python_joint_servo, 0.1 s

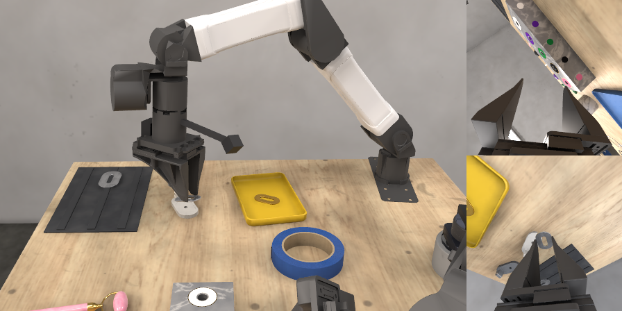R joints 24 42 61 73 88 47, 444 -92 62, 6 6 -100, 39 92 7, 27. L joints -49 -44 153 29 34 3, 276 334 118, 87 -25 -42, -9 76 -64, 75. Camera 296 692 504, 8 -90 -42, -100 -9 0
right.servo_j([0.413, 0.727, 1.065, 1.277, 1.541, 0.813])
right.gripper.move(0.027)
left.servo_j([-0.857, -0.776, 2.669, 0.513, 0.601, 0.045])
left.gripper.move(0.075)

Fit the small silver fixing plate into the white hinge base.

right.servo_j([0.392, 0.710, 1.094, 1.276, 1.553, 0.927])
right.gripper.move(0.026)
